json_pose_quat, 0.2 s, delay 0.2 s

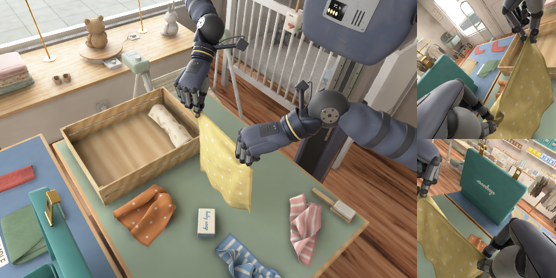R 496 -133 1084, 10 22 -97, 94 30 17, 0, tips 14 40 125, 17 51 126, 6 45 63, -10 43 56, -22 42 51. L 509 61 1078, 13 -11 -99, -75 64 -17, 0, tips 14 -38 125, 17 -51 126, 6 -45 63, -10 -43 56, -22 -42 51. Base. Camera 872 329 1604, -46 -51 -72, -76 65 3
{"right": {"position": [0.496, -0.133, 1.084], "rotation": [0.023, -0.578, -0.807, -0.121], "gripper": 0.000, "thumb": [0.014, 0.040, 0.125], "index": [0.017, 0.051, 0.126], "middle": [0.006, 0.045, 0.063], "ring": [-0.010, 0.043, 0.056], "little": [-0.022, 0.042, 0.051]}, "left": {"position": [0.509, 0.061, 1.078], "rotation": [0.035, -0.417, 0.905, -0.077], "gripper": 0.000, "thumb": [0.014, -0.038, 0.125], "index": [0.017, -0.051, 0.126], "middle": [0.006, -0.045, 0.063], "ring": [-0.010, -0.043, 0.056], "little": [-0.022, -0.042, 0.051]}, "base": [0.000, 0.000, 0.000]}

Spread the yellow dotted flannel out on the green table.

{"right": {"position": [0.495, -0.134, 1.080], "thumb": [0.017, 0.060, 0.118], "index": [0.020, 0.033, 0.118], "little": [-0.021, 0.041, 0.052]}, "left": {"position": [0.510, 0.061, 1.072], "thumb": [0.017, -0.057, 0.118], "index": [0.020, -0.032, 0.118], "ring": [-0.010, -0.044, 0.055], "little": [-0.021, -0.041, 0.051]}}
